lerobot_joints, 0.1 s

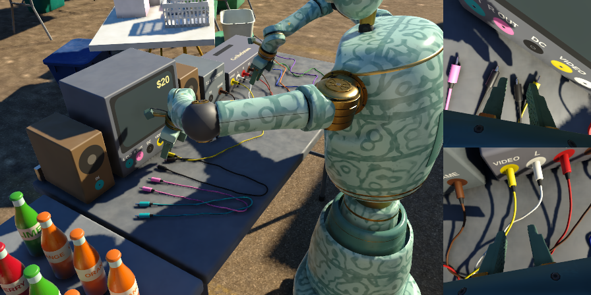R joints 117 46 -119 110 -129 71 -129, 567 -223 79, 38 0 -93, 1 -100 0, 32. L joints 108 50 -113 98 89 -72 94, 601 304 46, 35 9 -93, 30 -95 2, 30. Torso joints 230. Base. Camera -137 1057 804, 46 -67 -59, -84 -54 -4
{"right_j1.pos": 116.9, "right_j2.pos": 45.8, "right_j3.pos": -118.5, "right_j4.pos": 110.0, "right_j5.pos": -128.7, "right_j6.pos": 70.7, "right_j7.pos": -129.1, "right_grip.pos": 29, "left_j1.pos": 108.2, "left_j2.pos": 50.1, "left_j3.pos": -113.4, "left_j4.pos": 98.0, "left_j5.pos": 89.4, "left_j6.pos": -72.4, "left_j7.pos": 94.0, "left_grip.pos": 27, "t1.pos": 229.6, "forward.pos": 0.0, "left.pos": 0.0, "turn_left.pos": 0.0}

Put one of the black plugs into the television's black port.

{"right_j1.pos": 116.9, "right_j2.pos": 45.7, "right_j3.pos": -118.5, "right_j4.pos": 110.0, "right_j5.pos": -128.7, "right_j6.pos": 70.7, "right_j7.pos": -129.1, "right_grip.pos": 29, "left_j1.pos": 111.6, "left_j2.pos": 52.7, "left_j3.pos": -113.5, "left_j4.pos": 105.0, "left_j5.pos": 91.1, "left_j6.pos": -76.9, "left_j7.pos": 98.6, "left_grip.pos": 27, "t1.pos": 229.6, "forward.pos": -0.1, "left.pos": 0.0, "turn_left.pos": 0.0}
